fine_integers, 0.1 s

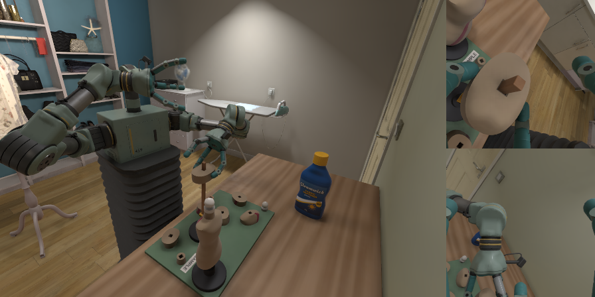R 413 -13 554, 61 79 -7, 78 -59 20, 142, tips 0 -82 147, 71 41 147, -71 41 147. L 521 -37 304, 4 -81 -59, -15 -59 79, 85, tips 0 69 147, 50 -29 146, -22 -10 151. Base. Camera 990 -461 647, -60 69 -40, 75 66 3
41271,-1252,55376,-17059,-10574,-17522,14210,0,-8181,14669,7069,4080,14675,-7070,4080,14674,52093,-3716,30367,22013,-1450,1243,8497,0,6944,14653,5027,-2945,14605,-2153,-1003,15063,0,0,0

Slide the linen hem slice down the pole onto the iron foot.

41282,-1233,55374,-17061,-10578,-17524,14210,0,-8180,14669,7068,4079,14675,-7068,4079,14675,51857,-3719,25530,22045,-1403,1366,7017,0,6948,14650,4456,-2706,14631,-1555,-1012,14937,4,5,1
